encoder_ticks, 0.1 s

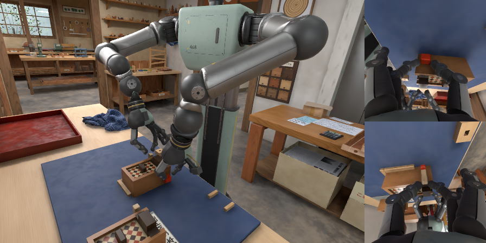R joints 66 30 -83 99 -62 -14 -13, 503 5 100, 7 42 -90, -95 29 7, 12, tips 0 -16 144, 23 78 145, 0 13 147, -23 79 145. L joints 85 32 -113 83 -53 16 -53, 538 129 66, -13 -33 -94, 96 -29 -3, 22, tips 0 21 144, 23 -80 145, 0 -19 146, -23 -82 144. Torso joints 811. Base. Camera 967 451 460, -78 -51 -37, -56 82 5
2797,2391,1104,3173,1340,1894,1899,12,0,-16,144,23,78,145,0,13,147,-23,79,145,3013,2417,765,2997,1440,2232,1440,22,0,21,144,23,-80,145,0,-19,146,-23,-82,144,811,0,0,2048

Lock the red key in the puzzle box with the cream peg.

2813,2452,1127,3279,1299,1898,1957,27,0,-24,144,23,91,138,0,22,146,-23,92,137,3056,2488,770,3064,1407,2242,1432,35,0,27,144,23,-93,137,0,-26,146,-23,-94,136,811,0,0,2048
